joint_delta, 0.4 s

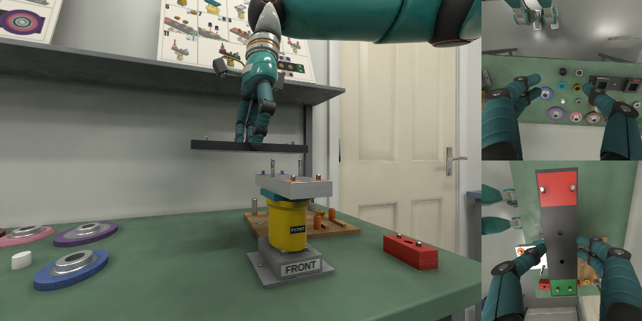R joints 127 71 -78 109 116 -88 71, 451 -134 195, 2 13 -99, 100 -6 1, 44, tips 0 -32 145, 12 30 147, -12 30 146. L joints 143 90 -82 131 129 -95 -19, 320 210 233, 0 -1 -100, 4 100 -1, 64, tips 0 41 145, 12 -40 147, -12 -40 147. Torso joints 410. Base. Head -18 0. Camera 185 -28 162, 95 -31 0, -31 -95 0

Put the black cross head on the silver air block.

R506572488542513495462485t500522493i500484496m500484496 L505500503498503496502500t500500500i500501500m500501500 T498 B500500500 E500500
